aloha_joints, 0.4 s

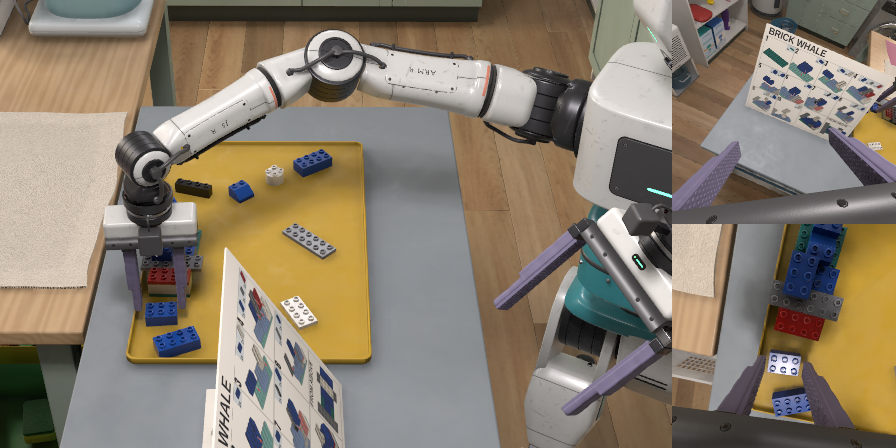R joints -62 117 31 46 -57 76 118, 445 -663 44, 0 0 -100, -57 82 0, 53. L joints 108 21 -75 86 96 -73 43, 541 -53 323, 38 -53 -76, -51 -81 30, 128. Torso joints 342. Base. Camera 1401 172 1185, -68 -38 -62, -49 87 1
[1.884, 0.370, -1.307, 1.493, 1.671, -1.276, 0.750, 1.00, -1.077, 2.045, 0.545, 0.805, -1.002, 1.331, 2.064, 0.42, 0.342, 0.000, 0.000, 0.000]

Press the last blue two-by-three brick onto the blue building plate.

[1.884, 0.370, -1.308, 1.495, 1.670, -1.275, 0.751, 1.00, -1.078, 2.073, 0.466, 0.793, -0.923, 1.300, 2.036, 0.10, 0.342, 0.000, 0.000, 0.000]
